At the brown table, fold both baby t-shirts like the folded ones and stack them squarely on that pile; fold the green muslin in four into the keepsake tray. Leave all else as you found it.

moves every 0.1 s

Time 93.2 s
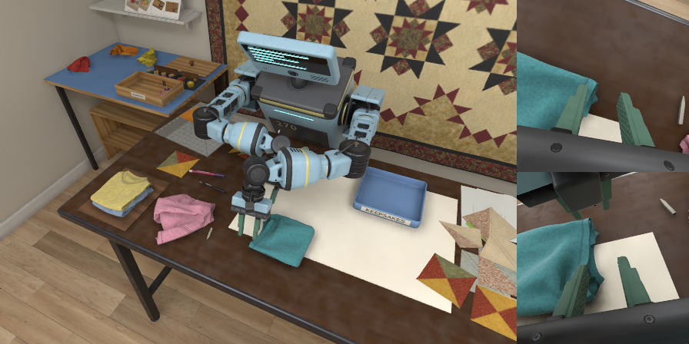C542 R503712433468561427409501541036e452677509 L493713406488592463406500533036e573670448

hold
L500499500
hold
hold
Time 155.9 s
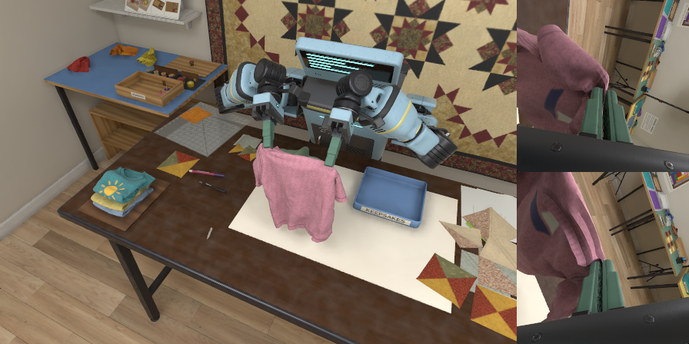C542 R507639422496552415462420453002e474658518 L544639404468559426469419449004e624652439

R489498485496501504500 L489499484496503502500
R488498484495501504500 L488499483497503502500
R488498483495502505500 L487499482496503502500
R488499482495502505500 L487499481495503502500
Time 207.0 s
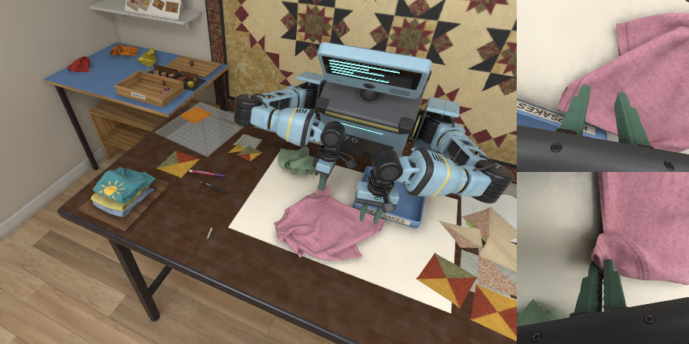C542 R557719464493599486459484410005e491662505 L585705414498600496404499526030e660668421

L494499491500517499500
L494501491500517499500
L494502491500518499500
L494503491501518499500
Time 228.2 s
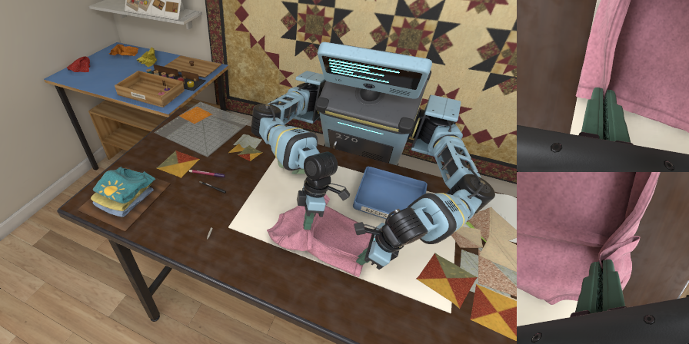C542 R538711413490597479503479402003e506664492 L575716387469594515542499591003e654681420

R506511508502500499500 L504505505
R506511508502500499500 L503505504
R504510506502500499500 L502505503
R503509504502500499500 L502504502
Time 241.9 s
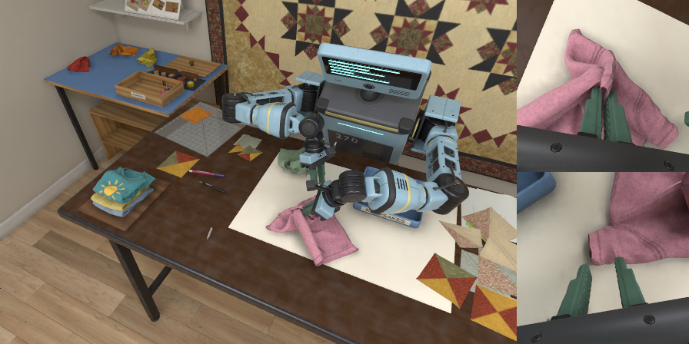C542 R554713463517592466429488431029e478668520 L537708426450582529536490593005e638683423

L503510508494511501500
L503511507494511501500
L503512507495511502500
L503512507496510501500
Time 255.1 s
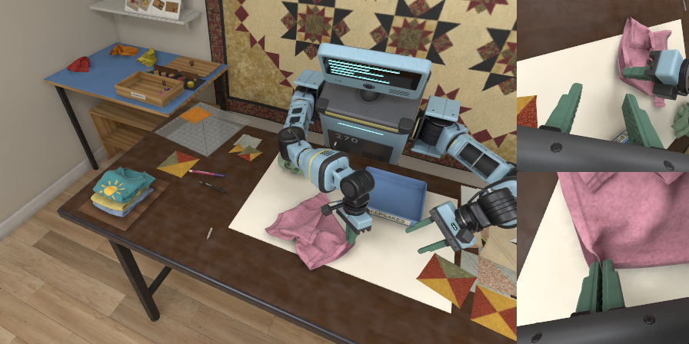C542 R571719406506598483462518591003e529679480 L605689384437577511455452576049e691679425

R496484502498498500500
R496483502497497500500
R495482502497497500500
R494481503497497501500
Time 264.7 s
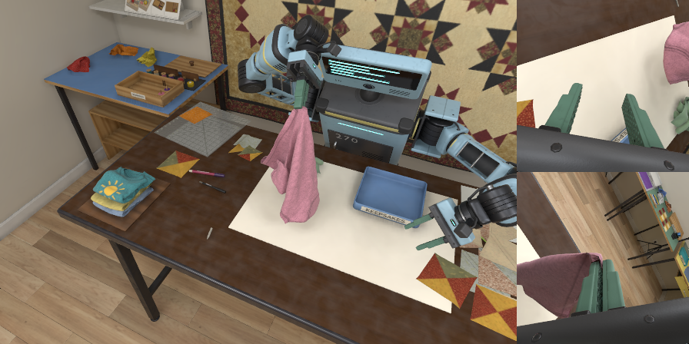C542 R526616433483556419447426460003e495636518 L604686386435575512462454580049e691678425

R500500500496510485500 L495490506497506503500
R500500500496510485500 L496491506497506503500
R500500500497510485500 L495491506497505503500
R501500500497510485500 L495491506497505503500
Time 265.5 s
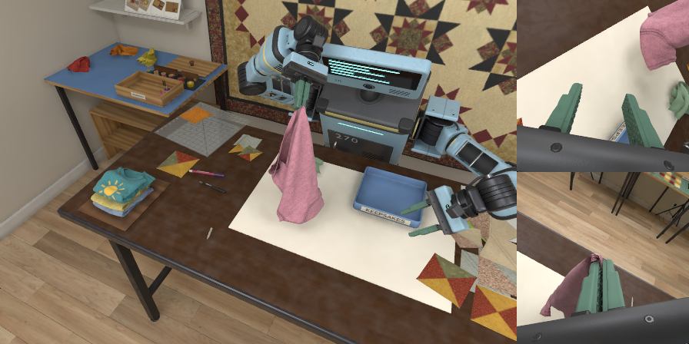C542 R527616433483556419410458489003e495637516 L599678391432571516480460589049e688677424

R500500500497511486500 L495491506497506503500
R500500500496511485500 L495492506497506503500
R499500500496510485500 L494492506497505503500
R499500500496510485500 L494492507497505503500
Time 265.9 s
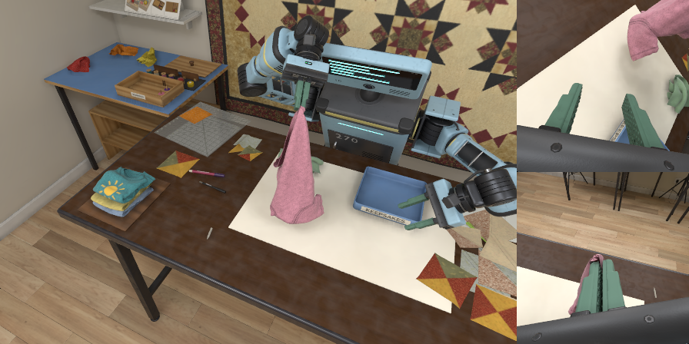C542 R527616432483556419402479506003e495638515 L596675394430569519489464593049e687677424

R500499500497510485500 L494492507497505503500
R501500500497510485500 L494493507497506504500
R500500500496511485500 L495493507497506504500
R500500500496511485500 L495493506497505503500
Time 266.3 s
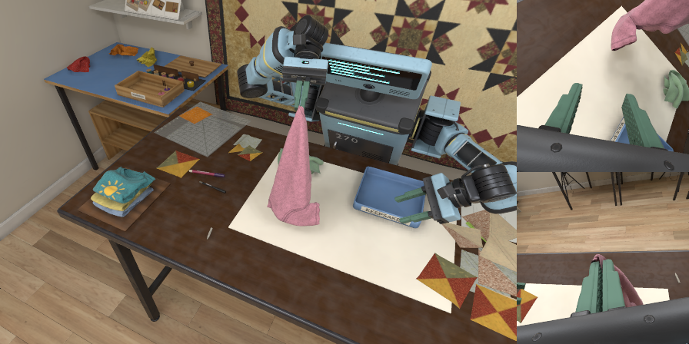C542 R527616433483556419403503522003e495639515 L594671397428566521499469595049e685677423

R500500500497510485500 L494492506497505503500
R500500500497510486500 L494493507497505503500
R500500500496511486500 L494494507497505503500
R501500500496511485500 L494493507496505504500
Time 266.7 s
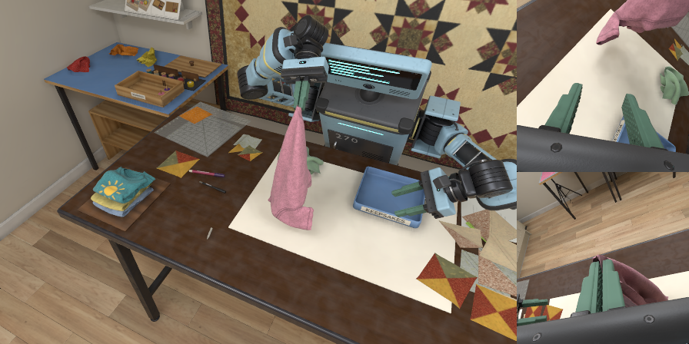C542 R526616433483556419411526537003e495639514 L591668400427564524508474596049e683676423

R500500500497510485500 L494493507497505504500
R500500500497510485500 L494494507497505503503
R500500500496510485500 L494494506497505503500
R500500500496511485500 L493494507497505504500
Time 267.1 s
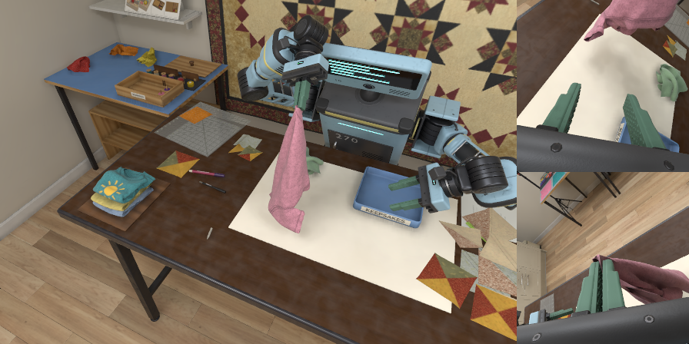C542 R527616433483556419426548548003e495640513 L588665403426562526517479596052e681676422

R500500500497511485500 L493494507497505504500
R500500500497510485500 L494494507497505504500
R500500500496510485500 L494494507497505504500
R500500500496511486500 L493494508497505503500
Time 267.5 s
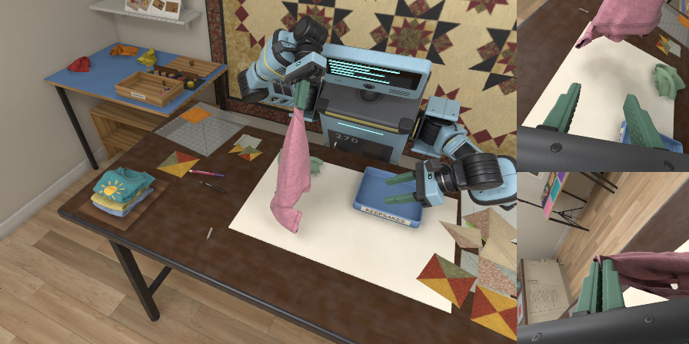C542 R527616433483556419448565555003e496641512 L585663406424559529525485596052e679677422

R500500500497511486500 L493494508497505503500
R500500500497510485500 L493495507497505504500
R500500500496510485500 L493495507497505504500
R500500500496510485500e499500500 L493495507497504504503
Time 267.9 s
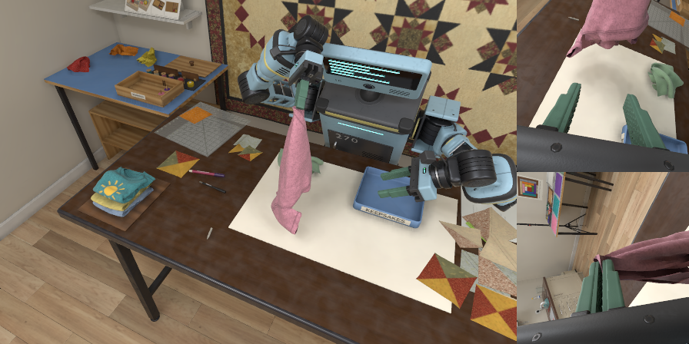C542 R526616433483556419474577558003e496642511 L582660409424556532533491594052e677677421

R500500500497510485500 L493495507497504504500
R500500500497511485500 L493495508497505503500
R500500500497511485500 L493496508497505503500
R500500500497509487500 L493495507497504504500
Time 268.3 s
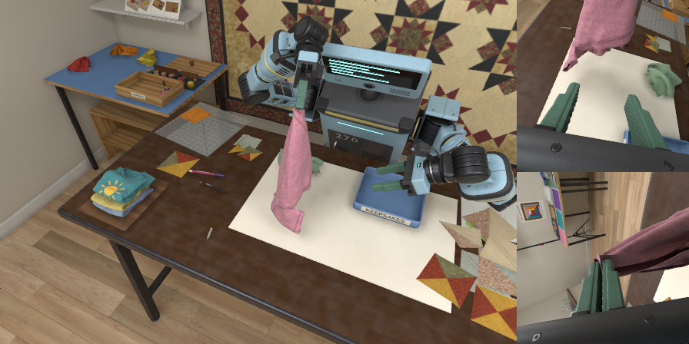C542 R526616433483556419503582557003e496642510 L579658412423554534540498592055e674677421

R500500500498506492500
R500500500499502497500 L499499501499501501500
L500500500
hold
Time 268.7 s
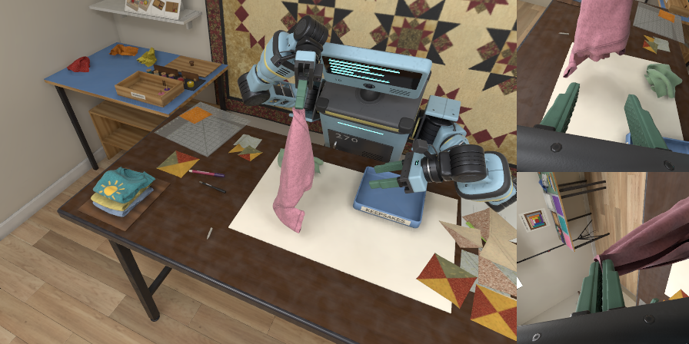C542 R527616432483556419512583555003e496643510 L578657413423553535542501591055e673677421

hold
hold
hold
hold
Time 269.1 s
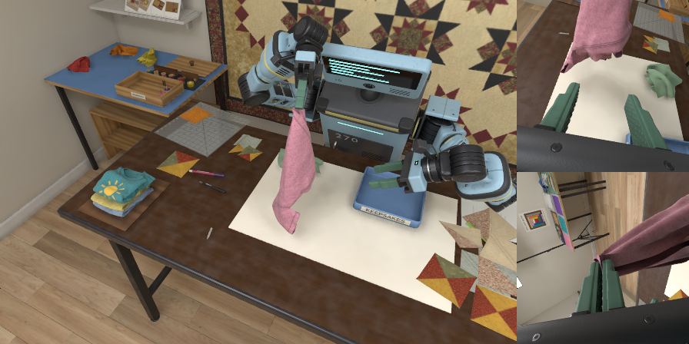C542 R526616433483556419511583555003e496643510 L578657413423553535542501591055e673677421

hold
hold
hold
hold
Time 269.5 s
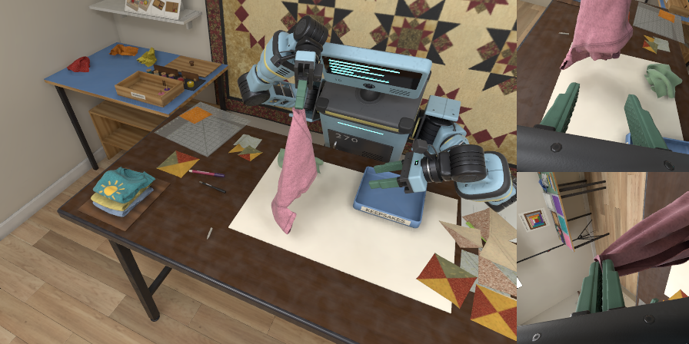C542 R526616433483556419511583555003e496643510 L578657413423553535542501591055e673677421

hold
hold
hold
hold
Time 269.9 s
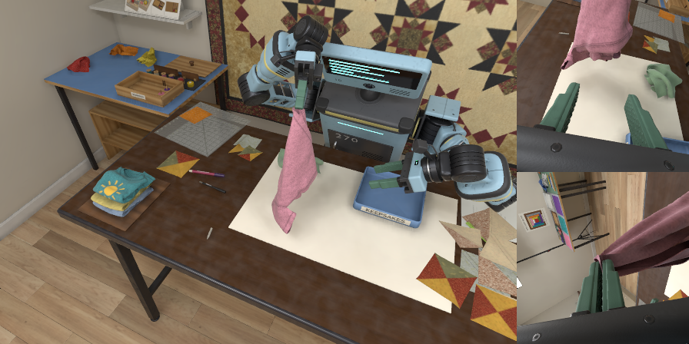C542 R526616433483556419511583555003e496643510 L578657413423553535542501591055e673677421

hold
hold
hold
hold
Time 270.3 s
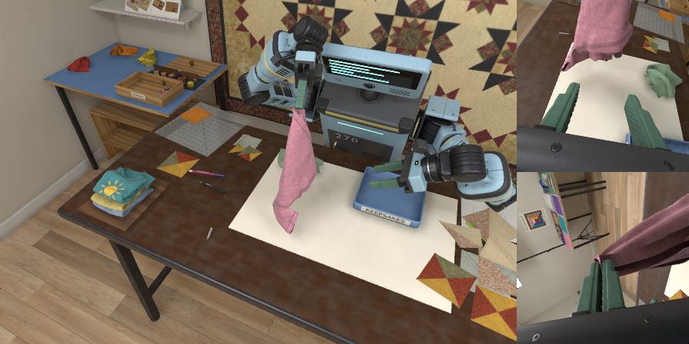C542 R526616433483556419511583555003e496643510 L578657413423553535542501591055e673677421

hold
hold
hold
hold
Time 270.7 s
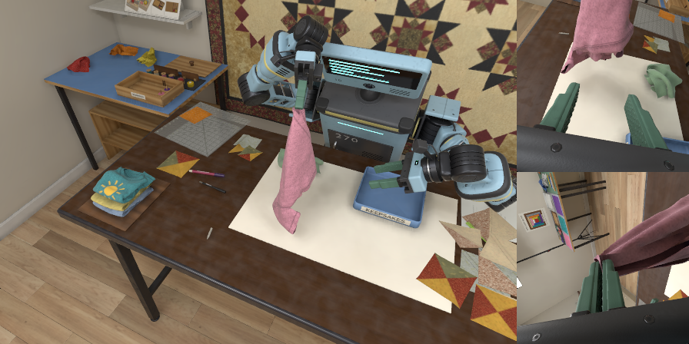C542 R526616433483556419511583555003e496643510 L578657413423553535542501591055e673677421

hold
hold
hold
hold
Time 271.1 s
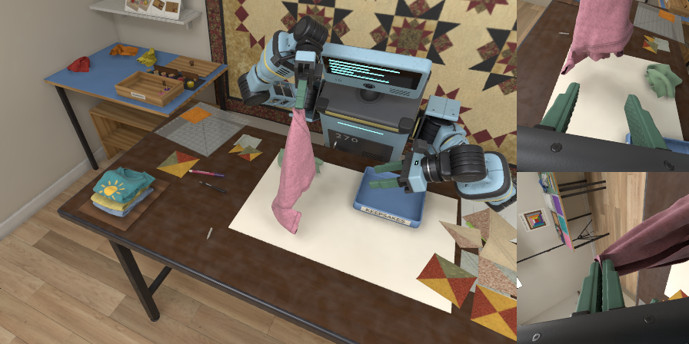C542 R526616433483556419511583555003e496643510 L578657413423553535542501591055e673677421

hold
R501500497 L500500505500493499500
R502500494 L499500511500485498500
R502499492 L499499514499482499500
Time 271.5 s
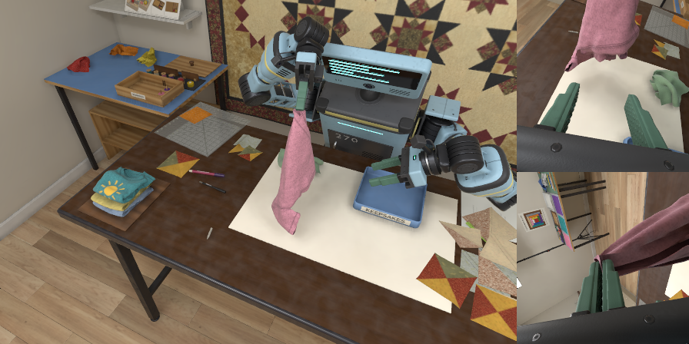C542 R527616431483556419511583555003e497643509 L577657416419554523528500596055e677676421

R501499492 L498499513499482499500e518491504
R501500492 L497499513500483499500e515489504
R502500492 L496499513501483499500e511488503
R502499492 L495499513501483500500e507488503
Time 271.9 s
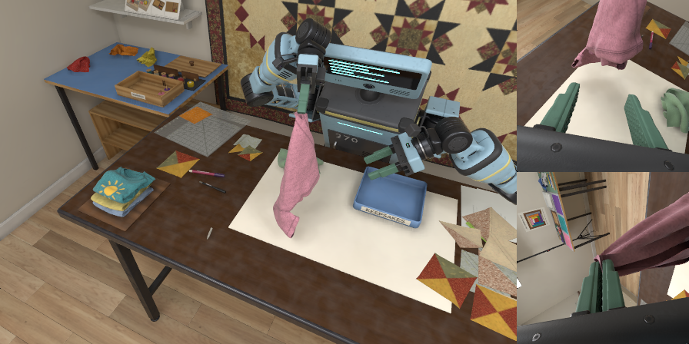C542 R528616427483556419511583555003e499642507 L575657422417555502502500600055e683672423

R501499493 L495499512501483500500e503488502
R501500493 L494500512501484500500e500486502
R502500492 L493500512501484501500
R502500492 L493500513501483501500
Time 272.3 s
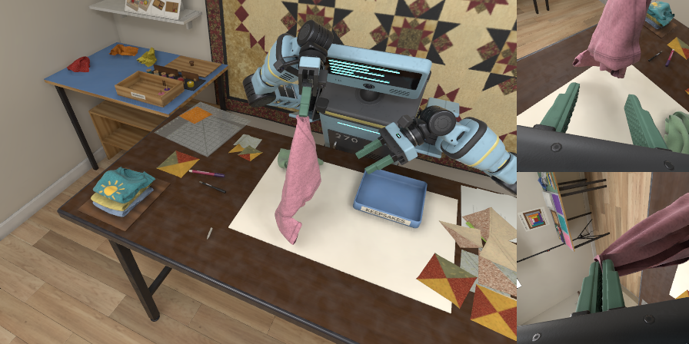C542 R528616424483556419511583555003e501642506 L573657427418555482477499597055e683666424

R502499492 L492499513500483501500
R501500492 L490500513500483501500
R501500492 L489500513500483501500
R501500492 L488500513499483501500
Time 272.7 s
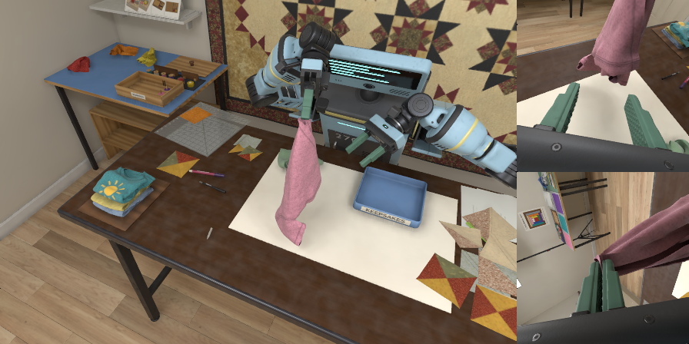C542 R529616420483556419511583555003e503641504 L568657433425553461453499588055e675658424

R501500493 L488500513499483501500
R502500493 L487500513499483501500
R502500493 L488500512498484501500
R501500496 L493500507498490501500
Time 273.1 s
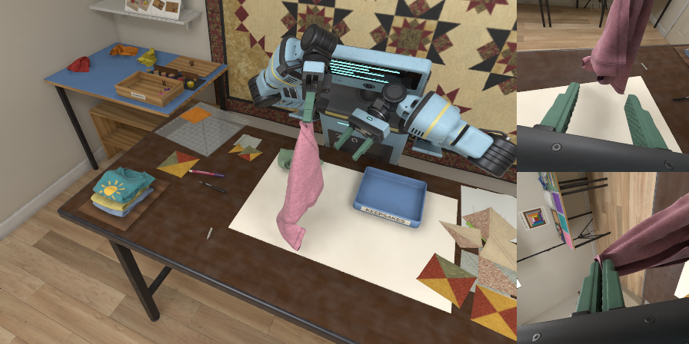C542 R530616417483556419511583555003e505641503 L563657438436551443433500574055e660648427

R500499498
L500500500
hold
hold
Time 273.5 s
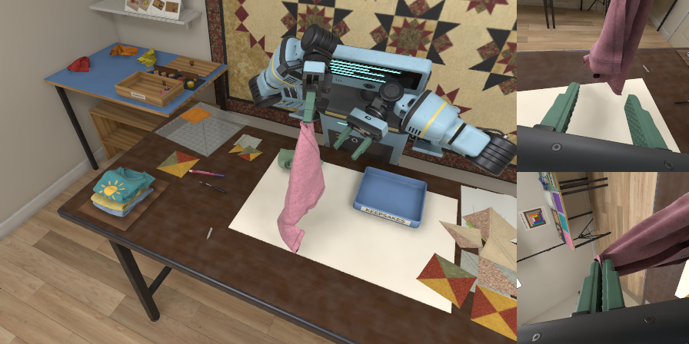C542 R530616417483556419511583555003e506641503 L562657438437551442432500574055e658647427

hold
hold
hold
hold
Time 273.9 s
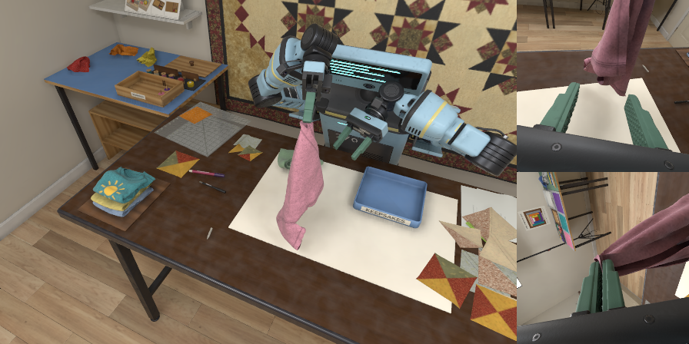C542 R530616417483556419511583555003e506641503 L562657438437551442432500574055e658647427

hold
hold
hold
hold
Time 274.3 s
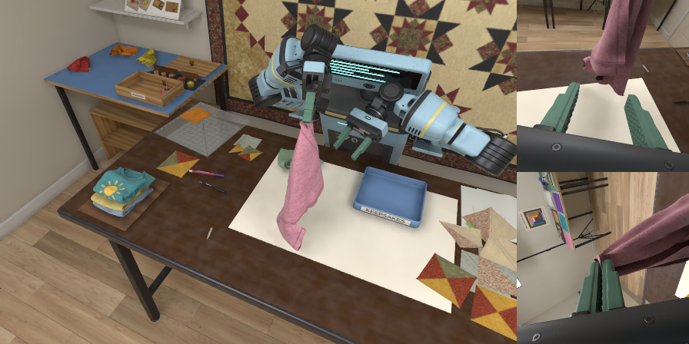C542 R530616417483556419511583555003e506641503 L562657438436551442432500574055e658647427

hold
hold
hold
hold
hold
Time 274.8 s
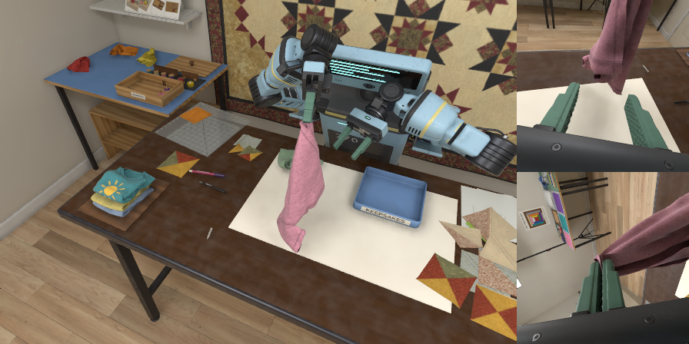C542 R530616417483556419511583555003e506641503 L562657438436551442432500574055e658647427

hold
hold
hold
hold
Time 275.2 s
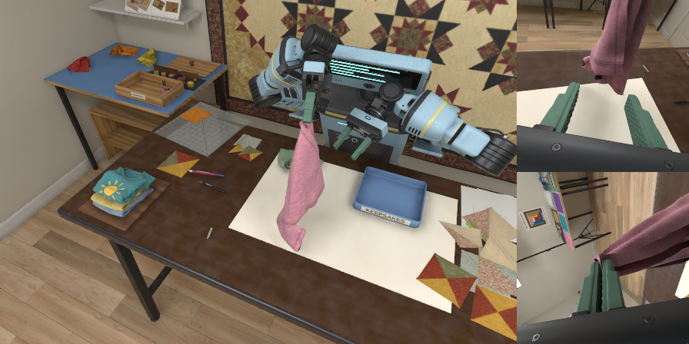C542 R530616417483556419511583555003e506641503 L562657438436551442432500574055e658647427

hold
hold
hold
hold
hold
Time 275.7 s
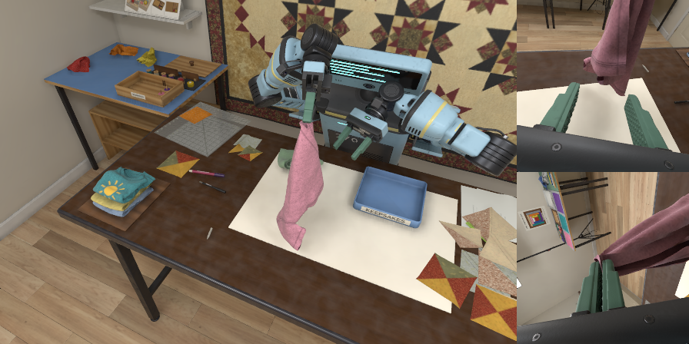C542 R530616417483556419511583555003e506641503 L562657438436551442432500574055e658647427

R501500500499507496500 L500500499500498500500
R502501500499513492500 L500500497501496500500
R503501499499515491500 L500501496501496500500
R503500499498516491500 L500502496500496500500
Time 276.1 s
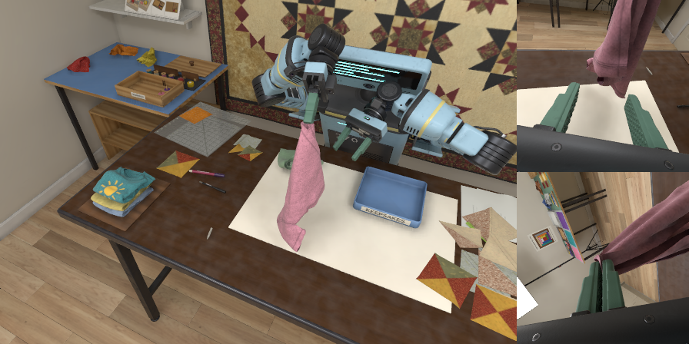C542 R531616417475557422531581550003e509639501 L562657437439551439429499570055e657647427

R503500499497516491500 L500501497500496500500
R503500500496515491500 L500501497500496500500
R503500500496515492500 L499501497500496500500
R502500499496515492500 L499501497500496500500
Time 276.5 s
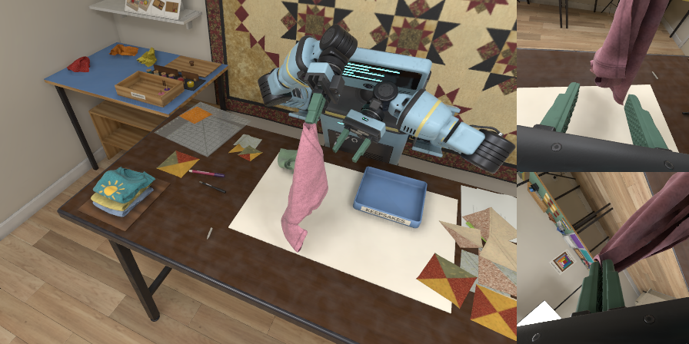C542 R532616416465557426552578536003e514638499 L562657436443551435425499566055e655646428

R503501499495515492500 L500501496500496500500
R503500499495516493500 L500501496500496500500
R503500499494516493500 L500501497500496500500
R503500499493515493500e513505490 L500501497500496500500e498495503
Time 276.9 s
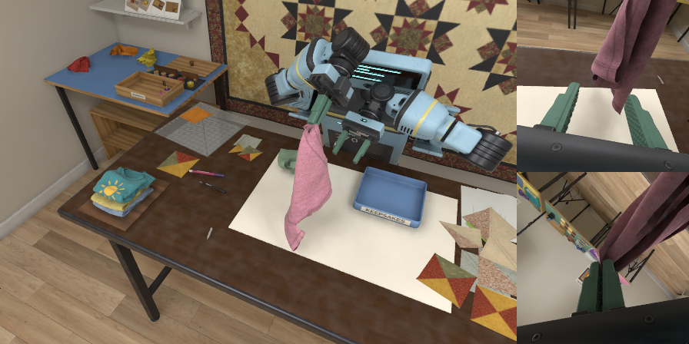C542 R533616416454556431567573515003e519636497 L562658434448551432421499561055e653645428

R503501499493514494500e520518479 L500501496499497500500
R502501499494513494500e524523476 L500501496499497500500
R501502499496509496500
hold
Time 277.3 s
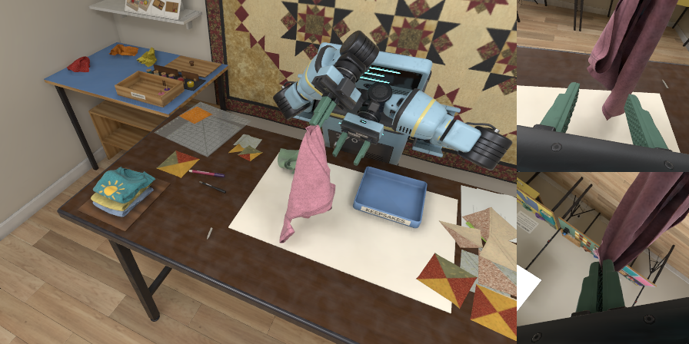C542 R534617415448555434573568498003e527643490 L562658433450550430418500558055e652644429

hold
Re502502498
hold
hold
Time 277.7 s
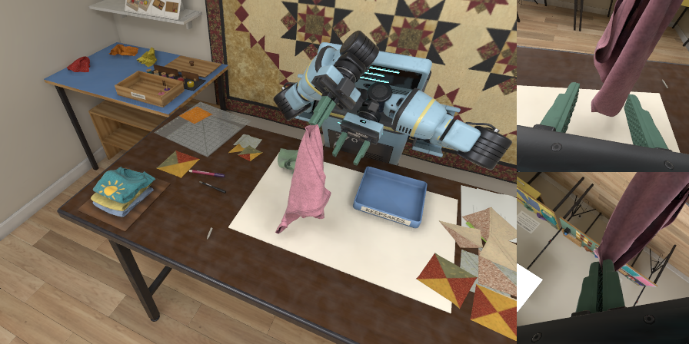C542 R534617416448554434573568498003e528644489 L562658433450550430419500558055e652644429

hold
hold
hold
hold
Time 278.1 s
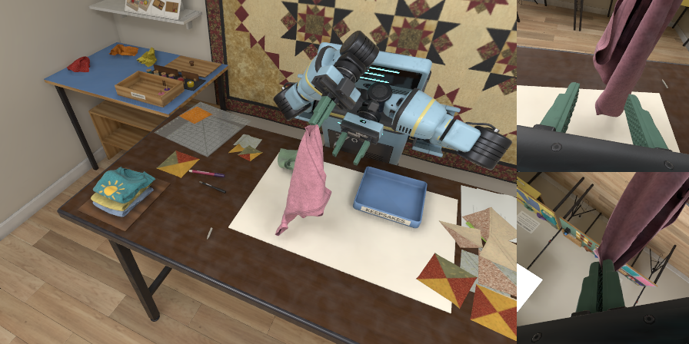C542 R534617416448554434573568498003e528644489 L562658433450551430419500558055e652644429

hold
hold
hold
hold
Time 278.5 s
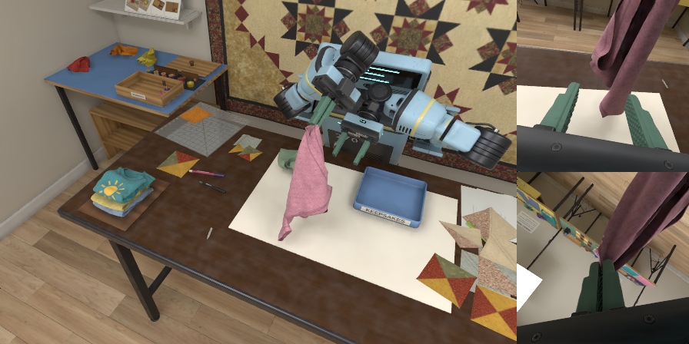C542 R534617416448554434573568498003e528644489 L562658433450551430419500558055e652644429

hold
hold
hold
hold
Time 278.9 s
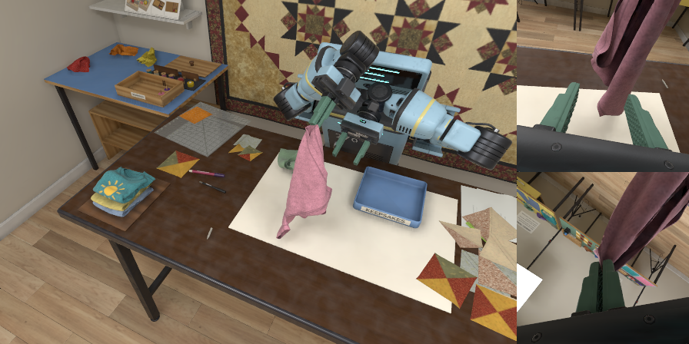C542 R534617416448554434573568498003e528644489 L562658433450551430419500558055e652644429

hold
hold
hold
hold
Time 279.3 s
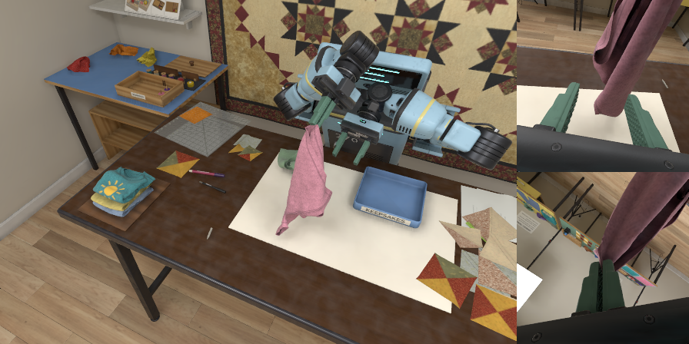C542 R534617416448554434573568498003e528644489 L562658433450550430419500558055e652644429

hold
hold
hold
hold
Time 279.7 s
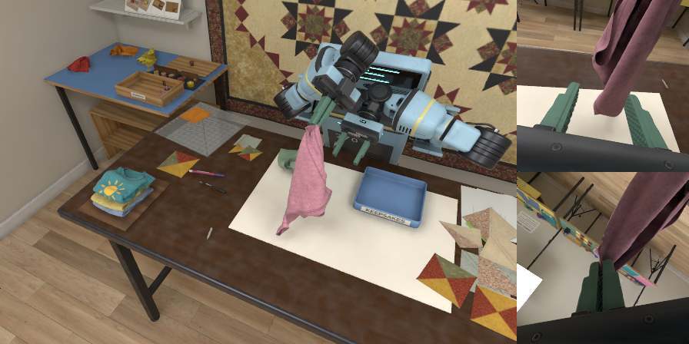C542 R534617416448554434573568498003e528644489 L562658433450550430419500558055e652644429

hold
hold
hold
hold
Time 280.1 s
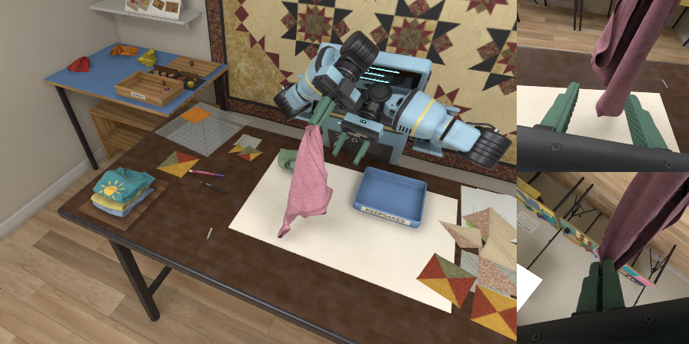C542 R534617416448554434573568498003e528644489 L562658433450550430419500558055e652644429

hold
hold
hold
hold
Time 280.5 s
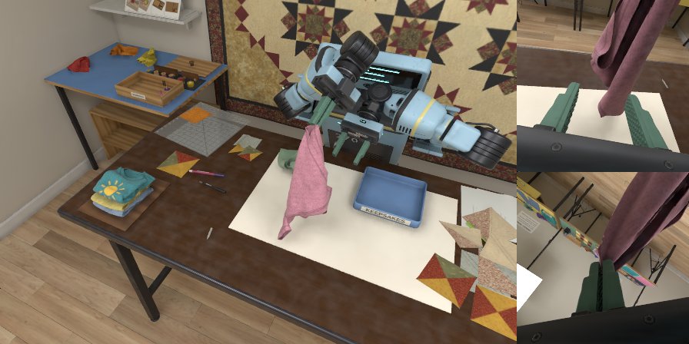C542 R534617416448554434573568498003e528644489 L562658433450551430419500558055e652644429

hold
hold
L497500495497502496497
L494500490494505492494
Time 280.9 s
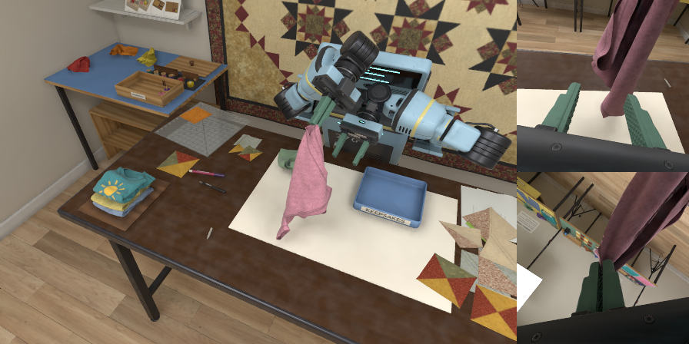C542 R534617416448554434573568498003e528644489 L561658431450551429420505560049e652644429

L492501487493508490500
L491502484492509489496
L490503482491508489500
L488504481491508489500
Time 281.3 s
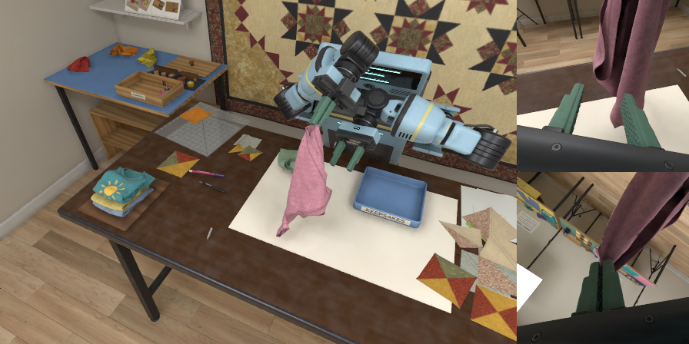C542 R534617416448554434573568498003e528644489 L558659424450551429431526567045e652645429

L487505480493507491500
L487506479495506493500
L487508479495505494500
L486511480496504495500
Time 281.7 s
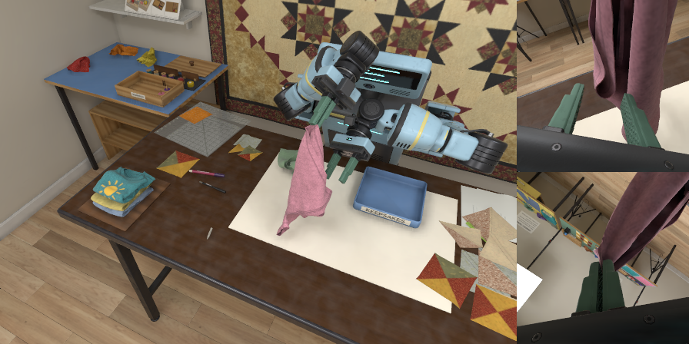C542 R534617416448554434573568498003e528644489 L552662414450551430440539570045e651647428

L486512482497503496500
L487513483498502498500e494505499
L488513485499501499500
L490510488
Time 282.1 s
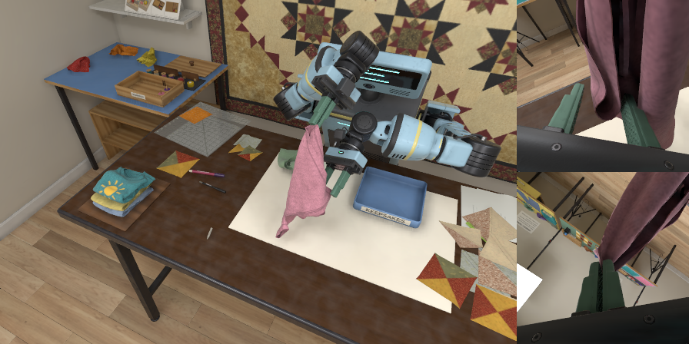C542 R534617416448554434573568498003e528644489 L546668407450551430444543571045e648650427

L494506494
hold
hold
L501500500
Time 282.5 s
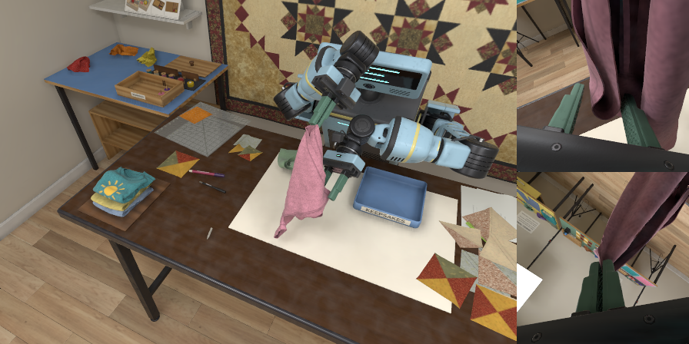C542 R534617416448554434573568498003e528644489 L546669406450551430444543571045e647651427

hold
hold
hold
hold
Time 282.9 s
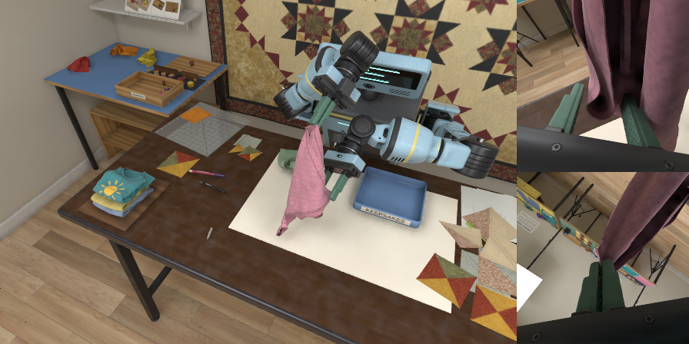C542 R534617416448554434573568498003e528644489 L546669406450551430444542571045e647651427

hold
hold
hold
hold
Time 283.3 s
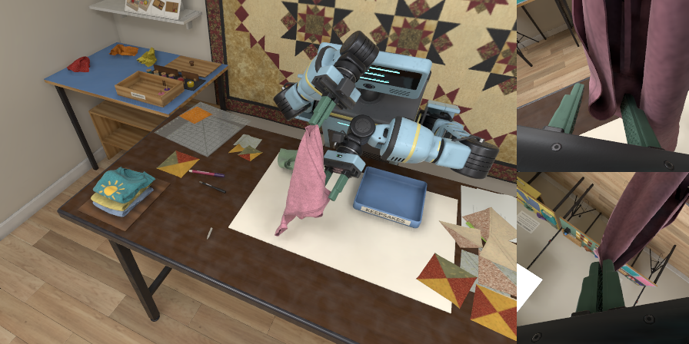C542 R534617416448554434573568498003e528644489 L546669406450551430444542571045e647651427

hold
hold
L499501499500500500497
L498502497500500500489
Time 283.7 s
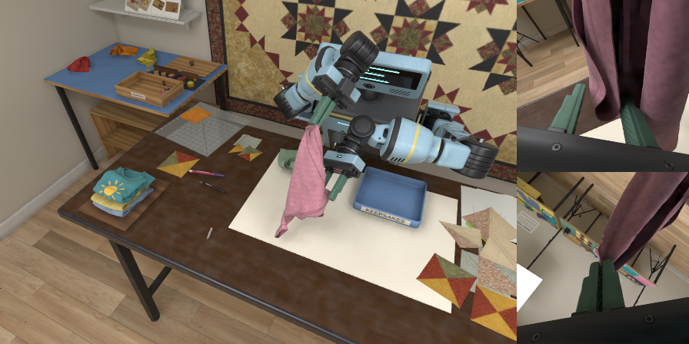C542 R534617416448554434573568498003e528644489 L546669405450551430444542571035e647651427

L497502497
L497502497500500500490
L498502498
hold
